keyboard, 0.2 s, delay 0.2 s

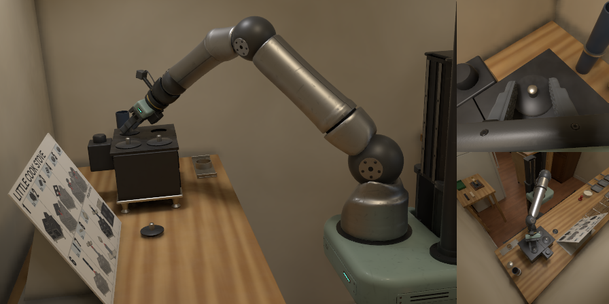R -316 408 1607, -70 64 32, 42 0 91, 42. Base. Camera 606, -2 30 95, 100 5 0

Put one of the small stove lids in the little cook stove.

> d6 r3 s3 x1
